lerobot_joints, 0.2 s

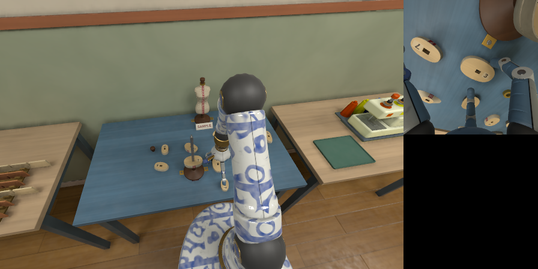R joints -3 39 -7 119 11 22 -11, 454 -18 44, 0 0 -100, 100 -2 0, 123, tips 0 -111 127, 43 24 147, -42 24 147. Torso joints 541. Base. Camera 16 139 802, 65 -10 -75, -15 -99 0
{"j1.pos": -2.9, "j2.pos": 38.9, "j3.pos": -6.5, "j4.pos": 119.3, "j5.pos": 10.8, "j6.pos": 22.4, "j7.pos": -11.1, "grip.pos": 87, "thumb_x.pos": 0.0, "thumb_y.pos": -111.4, "thumb_z.pos": 126.6, "index_x.pos": 42.6, "index_y.pos": 24.3, "index_z.pos": 147.1, "middle_x.pos": -42.0, "middle_y.pos": 24.4, "middle_z.pos": 146.9, "t1.pos": 541.1, "forward.pos": 0.0, "left.pos": 0.0, "turn_left.pos": 0.0}

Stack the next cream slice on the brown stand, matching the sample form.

{"j1.pos": -2.0, "j2.pos": 42.1, "j3.pos": -5.6, "j4.pos": 118.7, "j5.pos": 11.2, "j6.pos": 19.6, "j7.pos": -11.8, "grip.pos": 87, "thumb_x.pos": 0.0, "thumb_y.pos": -111.2, "thumb_z.pos": 126.7, "index_x.pos": 42.4, "index_y.pos": 23.6, "index_z.pos": 146.8, "middle_x.pos": -42.1, "middle_y.pos": 24.5, "middle_z.pos": 146.9, "t1.pos": 541.1, "forward.pos": 0.2, "left.pos": 0.1, "turn_left.pos": 0.0}
